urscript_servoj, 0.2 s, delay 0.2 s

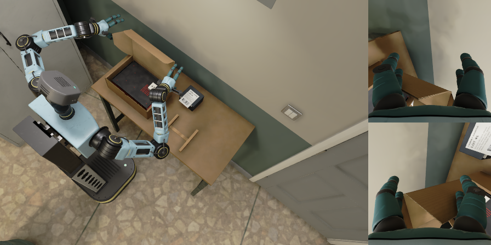R joints 42 34 -14 123 -146 87 23, 582 -210 305, 87 18 -47, -46 -10 -88, 112, tips 18 -67 131, 19 66 131, -19 65 132, -19 -66 131. L joints 86 69 -71 113 -121 53 39, 616 259 303, 86 -19 -47, 46 -10 88, 112, tips 19 67 131, 19 -66 131, -19 -67 131, -19 66 131. Torso joints 690. Base. Camera -50 -628 1486, 35 17 -92, 62 -78 10
servoj([0.7286, 0.5941, -0.2482, 2.1423, -2.5410, 1.5163, 0.3933]) # right
rq_move(0) # right
set_thumb([0.018, -0.067, 0.131]) # right
set_index([0.019, 0.066, 0.131]) # right
set_middle([-0.019, 0.065, 0.132]) # right
set_ring([-0.019, -0.066, 0.131]) # right
servoj([1.4982, 1.2124, -1.2333, 1.9696, -2.1053, 0.9174, 0.6847]) # left
rq_move(0) # left
set_thumb([0.019, 0.067, 0.131]) # left
set_index([0.019, -0.066, 0.131]) # left
set_middle([-0.019, -0.067, 0.131]) # left
set_ring([-0.019, 0.066, 0.131]) # left
set_torso([0.690])
set_base([0.000, 0.000, 0.0000])

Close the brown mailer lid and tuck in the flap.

servoj([0.7288, 0.5930, -0.2491, 2.1420, -2.5432, 1.5168, 0.3959]) # right
set_middle([-0.019, 0.065, 0.131]) # right
servoj([1.4969, 1.1945, -1.2223, 2.1066, -2.1900, 1.0108, 0.8343]) # left
set_thumb([0.019, 0.066, 0.131]) # left
set_middle([-0.019, -0.066, 0.131]) # left
set_base([0.000, 0.000, 0.0001])
